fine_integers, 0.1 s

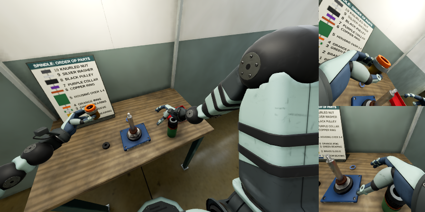R 489 -108 182, 15 72 -67, 98 -20 0, 78, tips 13 -6 104, 20 84 105, 5 84 106, -8 33 55. L 518 183 255, 27 -96 -3, -96 -27 0, 31, tips 13 -15 104, 20 -59 105, 5 -59 105, -8 -36 47. Base. Camera 134 -19 602, 70 -19 -69, -26 -97 0
48930,-10760,18154,-19203,-15768,-8501,7778,1276,-607,10443,1971,8417,10532,508,8446,10557,-829,3339,5536,51819,18343,25529,14298,-10798,13893,3065,1292,-1538,10419,1959,-5855,10533,523,-5871,10531,-824,-3584,4701,0,0,0

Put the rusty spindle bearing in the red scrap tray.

49591,-7259,14263,-19980,-16514,-7362,7807,1283,-590,10448,1976,8421,10529,505,8471,10558,-832,3338,5546,51794,18267,25609,14302,-10808,13897,1580,1636,-3340,10016,1877,-5041,10334,487,-5092,10213,-820,-3540,4735,3,7,5
